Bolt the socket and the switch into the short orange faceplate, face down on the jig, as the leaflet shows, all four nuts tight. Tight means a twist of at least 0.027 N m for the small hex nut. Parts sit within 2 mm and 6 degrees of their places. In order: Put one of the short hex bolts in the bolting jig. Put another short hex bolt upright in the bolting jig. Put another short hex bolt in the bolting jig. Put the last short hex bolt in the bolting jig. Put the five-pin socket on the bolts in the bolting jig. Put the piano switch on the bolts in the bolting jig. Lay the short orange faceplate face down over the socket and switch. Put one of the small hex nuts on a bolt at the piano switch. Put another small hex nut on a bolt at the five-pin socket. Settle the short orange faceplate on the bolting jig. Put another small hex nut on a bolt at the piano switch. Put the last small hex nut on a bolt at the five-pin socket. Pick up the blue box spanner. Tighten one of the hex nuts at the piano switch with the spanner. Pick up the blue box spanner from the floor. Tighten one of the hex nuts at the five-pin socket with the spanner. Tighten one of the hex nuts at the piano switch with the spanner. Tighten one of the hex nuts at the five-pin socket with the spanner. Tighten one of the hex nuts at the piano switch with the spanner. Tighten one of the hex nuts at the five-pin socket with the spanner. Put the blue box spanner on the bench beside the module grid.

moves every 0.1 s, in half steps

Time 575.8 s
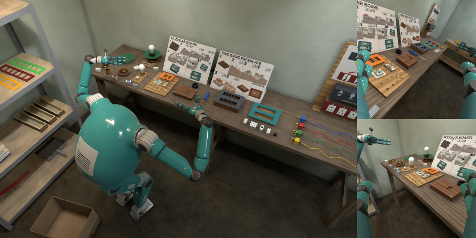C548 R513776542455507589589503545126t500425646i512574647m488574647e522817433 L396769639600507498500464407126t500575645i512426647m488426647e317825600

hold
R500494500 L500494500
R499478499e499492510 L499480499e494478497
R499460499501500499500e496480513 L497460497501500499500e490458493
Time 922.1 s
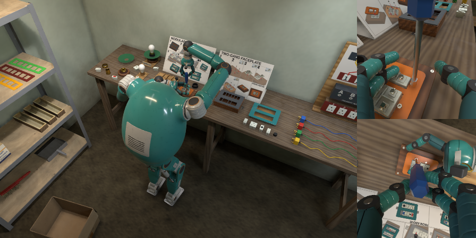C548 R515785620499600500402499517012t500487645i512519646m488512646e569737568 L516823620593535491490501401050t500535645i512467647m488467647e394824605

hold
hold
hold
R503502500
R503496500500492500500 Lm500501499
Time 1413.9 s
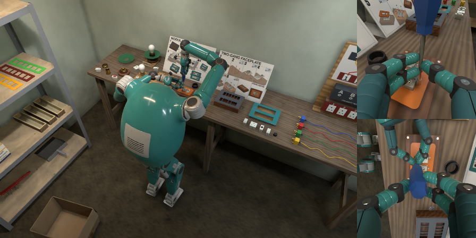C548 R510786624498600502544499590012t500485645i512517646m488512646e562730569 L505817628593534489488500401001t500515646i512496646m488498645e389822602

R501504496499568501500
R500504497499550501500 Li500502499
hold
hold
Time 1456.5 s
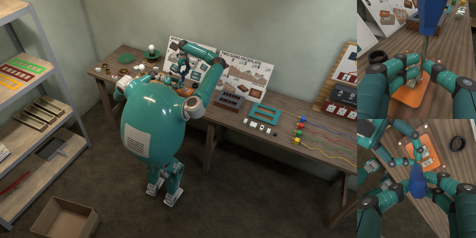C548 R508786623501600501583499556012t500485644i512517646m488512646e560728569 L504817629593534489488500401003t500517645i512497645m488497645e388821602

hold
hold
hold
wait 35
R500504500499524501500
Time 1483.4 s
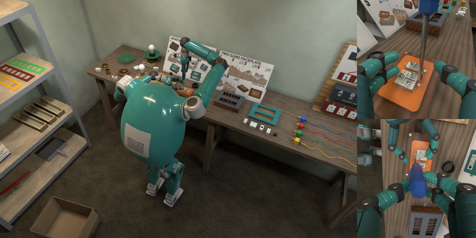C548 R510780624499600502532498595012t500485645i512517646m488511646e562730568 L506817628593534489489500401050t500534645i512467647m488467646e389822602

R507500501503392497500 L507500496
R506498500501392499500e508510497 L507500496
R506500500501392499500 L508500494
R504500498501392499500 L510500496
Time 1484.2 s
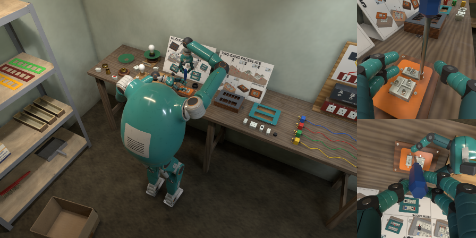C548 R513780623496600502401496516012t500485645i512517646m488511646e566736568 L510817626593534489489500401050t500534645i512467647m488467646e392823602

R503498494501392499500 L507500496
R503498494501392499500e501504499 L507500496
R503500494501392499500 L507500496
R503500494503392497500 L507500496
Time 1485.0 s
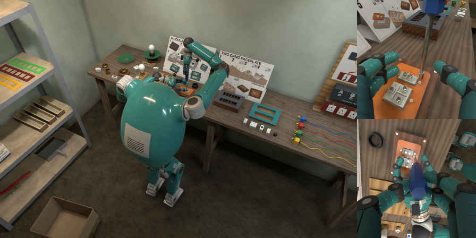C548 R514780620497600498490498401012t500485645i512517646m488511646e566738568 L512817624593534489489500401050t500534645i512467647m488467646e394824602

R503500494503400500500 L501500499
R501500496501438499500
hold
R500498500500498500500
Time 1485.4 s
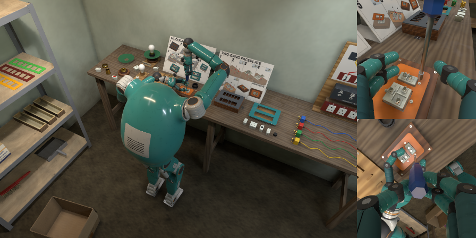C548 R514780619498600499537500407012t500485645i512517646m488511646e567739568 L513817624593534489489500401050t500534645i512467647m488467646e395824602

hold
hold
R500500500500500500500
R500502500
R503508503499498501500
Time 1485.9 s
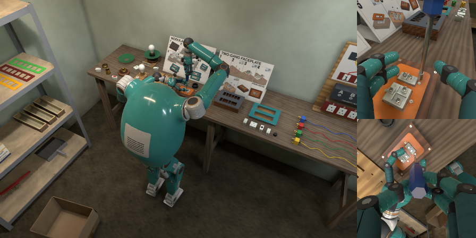C548 R514781619497600498537499407012t500485645i512517646m488511646e567739568 L513817624593534489489500401050t500534645i512467647m488467646e395824602

R506514506496496502500
R504516504
R500516503
R499512501
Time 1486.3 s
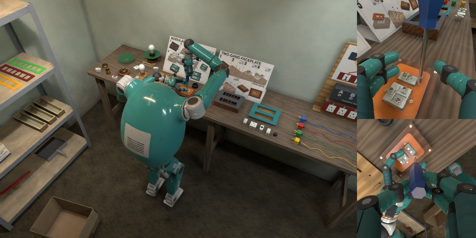C548 R515784620497600496538498408012t500485645i512517646m488511646e567741569 L513817624593534489489500401050t500534645i512467647m488467646e395824602

R500506500
hold
R500502500
hold
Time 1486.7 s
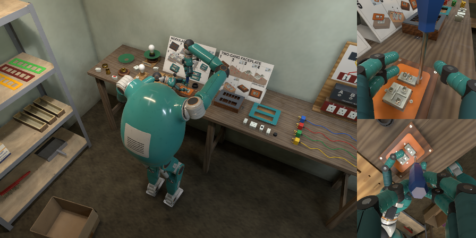C548 R515785620497600497538498408012t500485645i512517646m488511646e567742569 L513817624593534489489500401050t500534645i512467647m488467646e395824602

hold
R499502499
R499504499
R500504500
R500504500500506500500e501494499
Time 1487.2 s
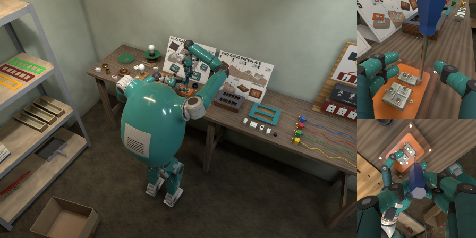C548 R515785620497600497538498408012t500485645i512517646m488511646e567742569 L513817624593534489489500401050t500534645i512467647m488467646e395824602

R501502501500540500500e503492497
R503502503499576501500m500490495
R503502503499594501500
R503502503499598501500e506492494
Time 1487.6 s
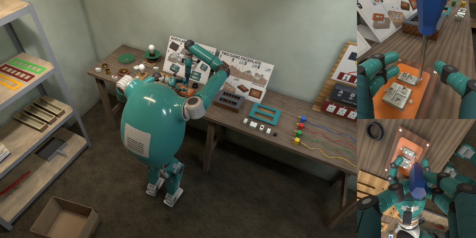C548 R515785620495600498493497400012t500485645i512517646m488511646e568741568 L513817624593534489489500401050t500534645i512467647m488467646e395824602

R502502504497598503500
R503502503497590503500
R501502501499556501500
R500502500500520500500
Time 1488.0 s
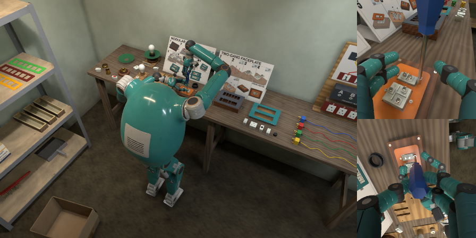C548 R516785621494600500437496422012t500485645i512517646m488511646e569740567 L513817624593534489489500401050t500534645i512467647m488467646e395824602

hold
hold
hold
hold
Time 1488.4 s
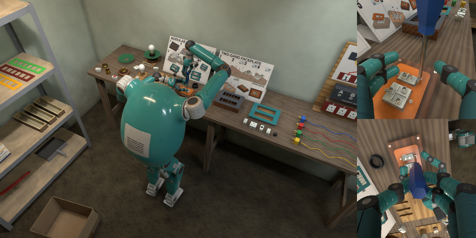C548 R515785621494600500436496423012t500485645i512517646m488511646e569740567 L513817624593534489489500401050t500534645i512467647m488467646e395824602

hold
hold
hold
hold
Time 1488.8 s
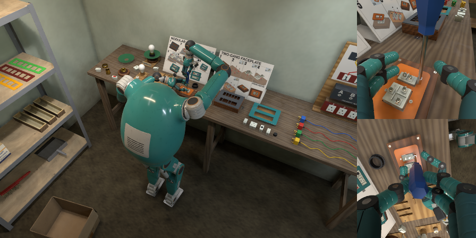C548 R515785621494600500436496423012t500485645i512517646m488511646e569740567 L513817624593534489489500401050t500534645i512467647m488467646e395824602

R500500500500500500500
R500500500500502500500
hold
R500502500500506500500
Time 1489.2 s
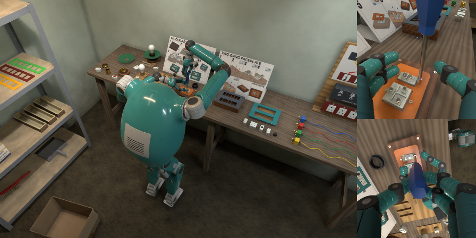C548 R515785621494600500435496424012t500485645i512517646m488511646e569740567 L513817624593534489489500401050t500534645i512467647m488467646e395824602

R501502501499538501500e504490496
R503502500499576501500
R503502500499594501500
R503502500499598501500
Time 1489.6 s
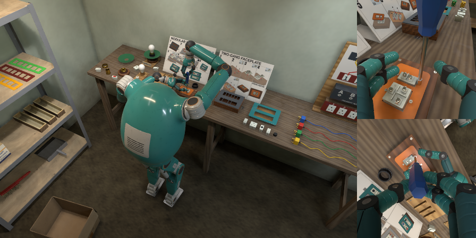C548 R516786621494600501411495454012t500485645i512517646m488511646e570738566 L513817624593534489489500401050t500534645i512467647m488467646e395824602

R503500500499598501500e504486493
R503500500499590501500
R503500500499556501500
hold
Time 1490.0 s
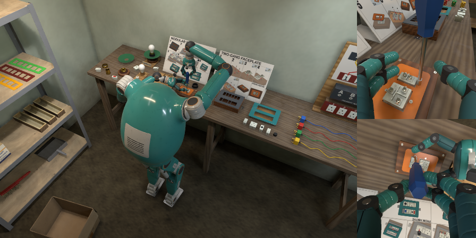C548 R517786621495600504402495521012t500485645i512517646m488511646e570736565 L513817624593534489489500401050t500534645i512467647m488467646e395824602

hold
hold
R500502500500502500500
R500504500
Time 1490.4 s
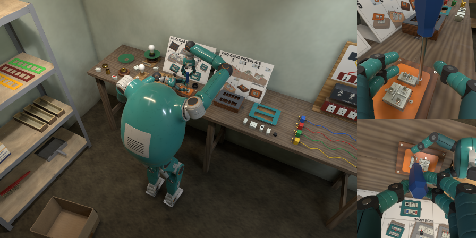C548 R517786621495600504403495523012t500485645i512517646m488511646e571736565 L513817624593534489489500401050t500534645i512467647m488467646e395824602

hold
hold
Lt500495500i500505500m500505500
hold
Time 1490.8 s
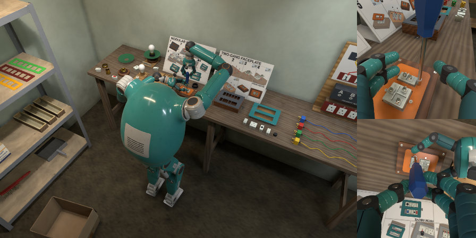C548 R517786621495600504403495523012t500485645i512517646m488511646e571736565 L513817624593534489489500401048t500533645i512467647m488468647e395824602

Li500505500m500505500
Lt500495500i500505500m500505500
Lt500495500i500505500m500505500
Lt500495500i500505500m500505500
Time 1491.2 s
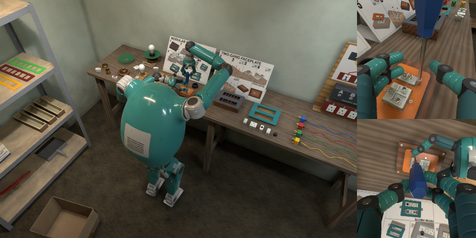C548 R517786621495600504403494523012t500485645i512517646m488511646e571736565 L513817624593534489489500401034t500526645i512474647m488475647e395824602

Lt500495500i500505500m500505500
Lt500495500i500505500m500505500
Lt500496500i500505500m500505500
Lt500496500i500505500m500505500
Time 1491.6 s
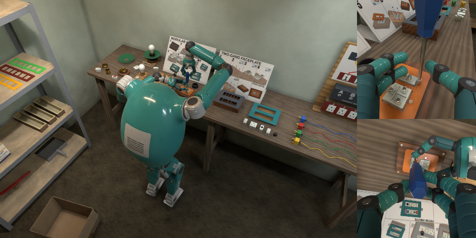C548 R517786621495600504403494523012t500485645i512517646m488511646e571736565 L513817624593534489489500401023t500521645i512480647m488480647e395824602

Lt500496500i500505500m500505500
Lt500496500i500505500m500505500
Lt500496500i500505500m500505500
Lt500501500i500505500m500505500
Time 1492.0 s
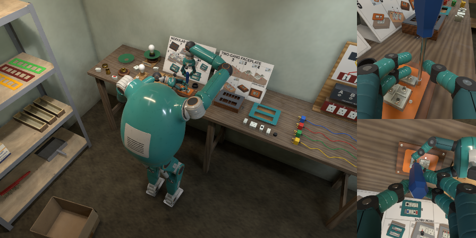C548 R517786621495600504403494523012t500485645i512517646m488511646e571736565 L513817624593534489489500401014t500517646i512486647m488486647e395824602

Lt500501500i500505500m500505500
Li500505500m500505500
Li500505500m500505500
Li500505500m500505500
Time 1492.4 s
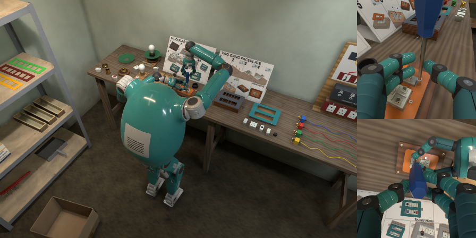C548 R517786621495600504403494523012t500485645i512517646m488511646e570736565 L513817624593534489489500401011t500519646i512491647m488491647e395824602

Li500505500m500505500
Lt500497499i500502499m500502499
Lt500493498i500503498m500503498
Lt500492498i500503498m500503498
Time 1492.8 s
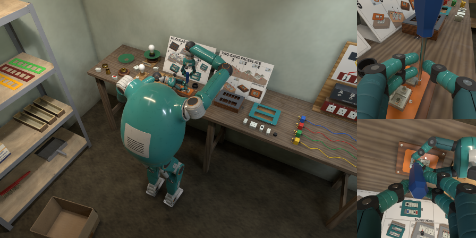C548 R517786621495600504403494523012t500485645i512517646m488511646e571736565 L513817624593534489489500401005t500517645i512495646m488495646e395824602

hold
L500500503t500494498
Li500502499
Lm500501500
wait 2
L502500510
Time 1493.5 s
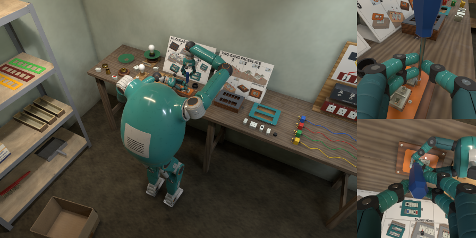C548 R517786621495600504403494523012t500485645i512517646m488511646e570736565 L513817624593534489488500401002t500515645i512496645m488497645e395824602

L502500516
hold
Li500501500
hold
hold
Lt500491497
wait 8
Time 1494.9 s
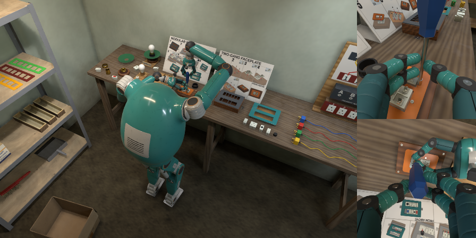C548 R517786621495600504403495523012t500485645i512517646m488511646e570736565 L513817625593534489488500401003t500518646i512498645m488498645e395824603

R499504499499524501500
R501504499499542501500
R501502499500530500500
R500502500500512500500
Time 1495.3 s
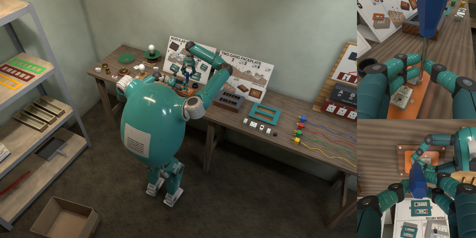C548 R517786621496600505409494542012t500485645i512517646m488511646e571736565 L513817625593534489488500401003t500518646i512498645m488498645e395824603

hold
hold
hold
hold
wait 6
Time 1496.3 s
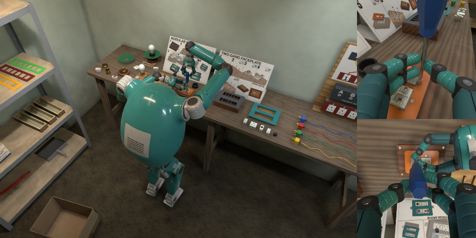C548 R517786621496600505410494543012t500485645i512517646m488511646e571736565 L513817625593534489488500401003t500518646i512498645m488498645e395823603

R500504497500524500500e501490496
R500504497499542501500
R501502499499532501500
hold
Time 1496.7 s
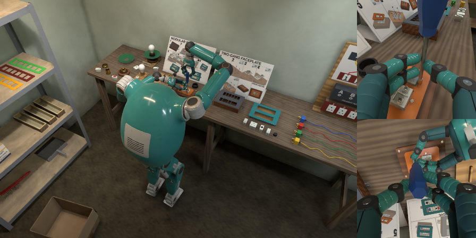C548 R517786621497600505421494560012t500485645i512517646m488511646e571734564 L512817625593534489488500401003t500518646i512498645m488498645e395823603

hold
hold
hold
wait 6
R500504497499524501500
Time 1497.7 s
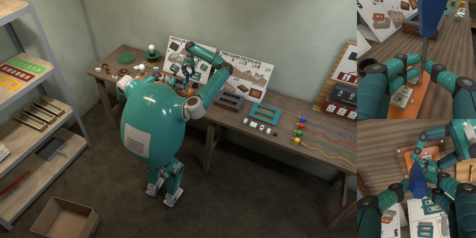C548 R517786621497600505422494562012t500485645i512517646m488511646e571734564 L513817625593534488488500401003t500518646i512498645m488498645e395823603

R500504497499544501500
R500504497499532501500
R499504499500512500500
hold
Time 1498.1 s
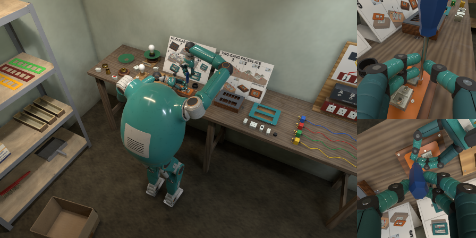C548 R517786620497600506435494576012t500485644i512517646m488512646e571734564 L512817625593534488488500401003t500518646i512498645m488498645e395823603

R500502500
hold
hold
hold
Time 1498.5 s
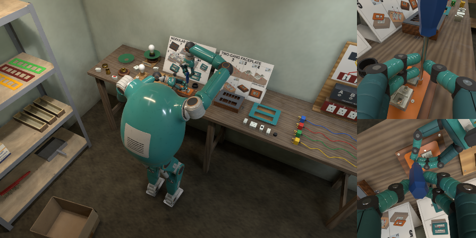C548 R517786621497600506435494575012t500485645i512517646m488512646e571734564 L512817625593534488488500401003t500518646i512498645m488498645e395823603

hold
hold
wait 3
R500504497497526500500
R500504497497544500500
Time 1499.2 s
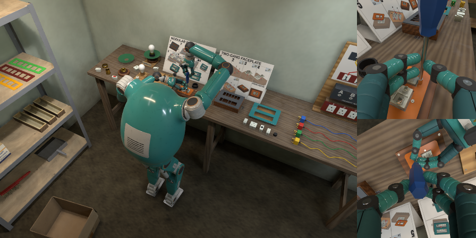C548 R517786621498600505436494577012t500485645i512517646m488512646e570733564 L512817625593534488488500401003t500518646i512498645m488498645e395823603

R500504497499532501500
R500504497499514501500
hold
hold
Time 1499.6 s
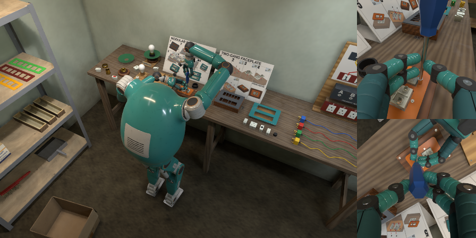C548 R517786620498600505451495587012t500485644i512517646m488512646e570733564 L512817625593534488488500401003t500518646i512498645m488498645e395823603

R500502500500502500500
hold
Rm500491497
hold
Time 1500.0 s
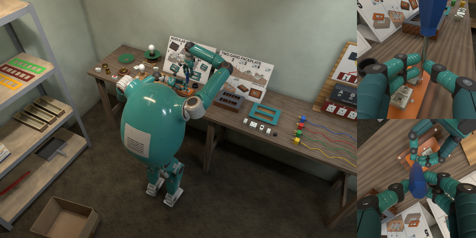C548 R517786620498600505452495588012t500485645i512517646m488511646e571733564 L512817625593534488488500401003t500518646i512498645m488498645e395823603

hold
hold
hold
hold
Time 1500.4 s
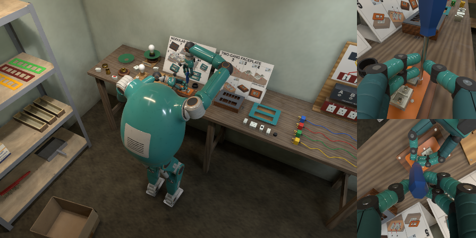C548 R517786620498600505452495588012t500485645i512517646m488511646e570733564 L512817625593534488488500401003t500518646i512498645m488498645e395823603

R499504499500524500500e497488497
R500504497499544501500
R500504497499532501500
hold
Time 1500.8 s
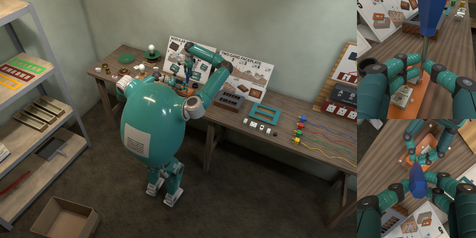C548 R517786620499600505471495596012t500485644i512517646m488511646e570731563 L512817625593534489488500401003t500518646i512498645m488498645e395823603

Lt500493498i500499500
hold
hold
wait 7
R499504499497524500500
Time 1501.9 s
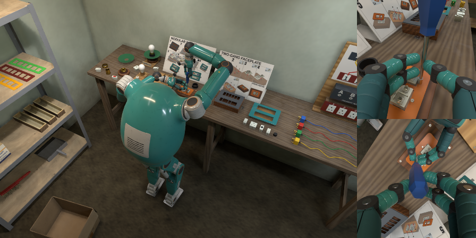C548 R517786620499600505472495596012t500485644i512517646m488511646e570731563 L512817625593534488488500401003t500518646i512497645m488498645e395823603

R500504497497544500500
R500504497499532501500
R501504499500512500500
hold
